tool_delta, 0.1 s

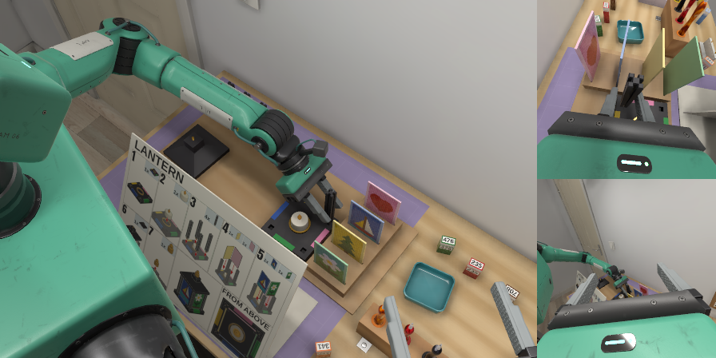R 167 563 196, -11 7 99, 99 -1 12, 110. L 83 958 537, 56 68 -47, -64 0 -77, 32. Camera 1035, -4 84 54, 100 5 0

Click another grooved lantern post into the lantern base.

R500500500500500500500 L488501470
